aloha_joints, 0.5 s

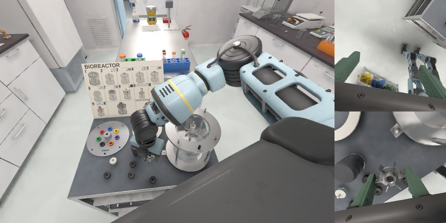R joints 113 21 -121 109 83 -61 136, 403 -82 84, 0 0 -100, -74 -67 0, 53. L joints 128 87 -78 126 -70 114 -136, 308 411 386, 0 0 -100, 0 -100 0, 110. Torso joints 461. Base. Head -26 47. Camera 150 -35 618, 61 -30 -74, -44 -90 0
[2.242, 1.512, -1.363, 2.200, -1.218, 1.983, -2.376, 1.00, 1.975, 0.370, -2.109, 1.896, 1.449, -1.065, 2.377, 0.48, 0.461, 0.000, 0.000, 0.000, -0.461, 0.826]

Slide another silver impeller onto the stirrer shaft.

[2.241, 1.512, -1.363, 2.201, -1.218, 1.982, -2.374, 1.00, 2.229, 0.549, -1.988, 2.051, 1.702, -1.241, 2.244, 0.36, 0.461, 0.000, 0.000, 0.000, -0.460, 0.826]
